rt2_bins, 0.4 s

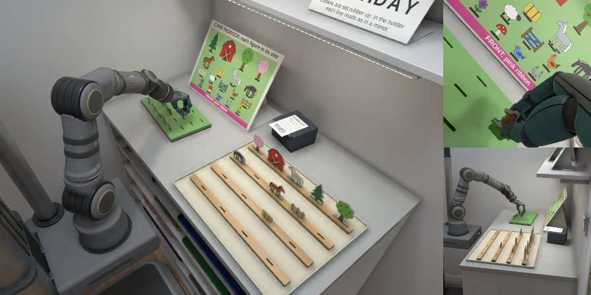R 475 232 73, 9 -1 -100, 100 0 9, 0, tips 12 34 104, 17 46 105, 3 44 105. Base. Camera 37 -617 769, 43 59 -68, 80 -59 -1

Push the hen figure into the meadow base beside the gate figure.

0 120 150 120 127 128 128 255 128 128 128 128 128 128 128 128 128 128 128 128
